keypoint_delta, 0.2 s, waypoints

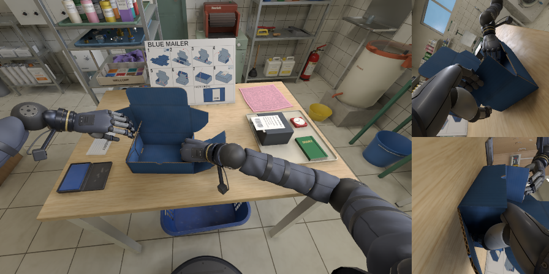R -58 515 390, -14 70 70, -99 -11 -9, 0, tips 16 38 125, 21 52 125, 5 51 125, -13 50 121, -28 50 110. L -280 420 383, 34 87 35, -93 36 0, 47, tips 15 -16 125, 21 -77 126, 4 -79 126, -12 -79 122, -28 -81 109. Base. Camera 535, 0 74 67, 100 0 0

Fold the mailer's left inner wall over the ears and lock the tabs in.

R501513499505496505496495504t501517494i499489496m500497499r500499499l501499499 L524509495476492523488499524t500499500i501498500m500500499r500500500l500500500 B500500500
